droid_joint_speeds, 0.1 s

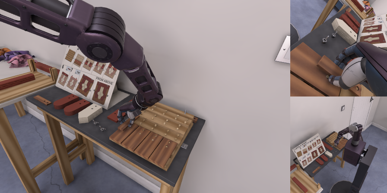R joints 61 53 -121 47 -11 54 51, 413 -366 41, 0 1 -100, 18 98 1, 22, tips 13 22 104, 20 56 105, 5 57 105, -9 36 47, -18 36 43. Torso joints 836. Base. Camera -57 -604 475, 82 29 -50, 36 -93 6

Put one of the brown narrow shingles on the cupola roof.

[0.00, 0.00, 0.00, 0.00, 0.00, 0.00, 0.00, 0.92, -0.009, -0.028, 0.010, 0.004, 0.017, 0.003, 0.001, 0.013, 0.004, 0.000, 0.000, 0.000, 0.000, 0.000, 0.000, 0.000, 0.000, 0.000, 0.00]
